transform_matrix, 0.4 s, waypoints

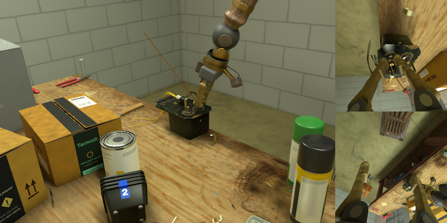R 363 20 379, 0 0 -100, 0 100 0, 100. L 563 299 105, 35 -5 -93, 12 99 0, 15. Camera 322 1119 468, 36 -83 -42, -93 -37 -6
right matrix: -1.000 -0.001 -0.002 0.363 -0.001 1.000 -0.003 0.020 0.002 -0.003 -1.000 0.379; gripper: 0.100
left matrix: -0.928 0.124 0.352 0.563 0.114 0.992 -0.047 0.299 -0.356 -0.004 -0.935 0.105; gripper: 0.015

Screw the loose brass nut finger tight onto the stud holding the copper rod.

right matrix: -1.000 -0.001 0.000 0.363 -0.001 1.000 -0.002 0.021 0.000 -0.002 -1.000 0.379
left matrix: -0.771 0.566 0.292 0.564 0.528 0.824 -0.205 0.303 -0.357 -0.004 -0.934 0.105; gripper: 0.008
